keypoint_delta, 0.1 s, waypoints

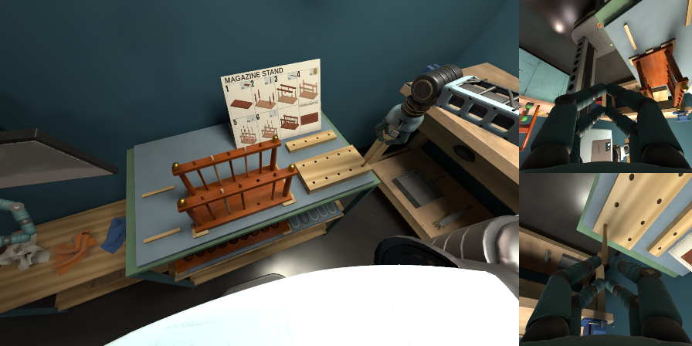R 430 471 457, 12 97 21, -77 -4 64, 7, tips 19 -12 131, 19 11 131, -19 6 131, -19 -8 131. L -449 369 105, 59 79 -14, 24 0 97, 0, tips 19 8 130, 19 -5 130, -19 -8 130, -19 6 131. Base. Head -16 57. Camera 1473, 0 84 55, 100 0 0

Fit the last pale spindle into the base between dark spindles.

R500500501495500502506501493t500505498i500492497m500492496r500507497 L499501501501499497500498497t500498499i500504499m500504499r500496498 B500500500 E501500
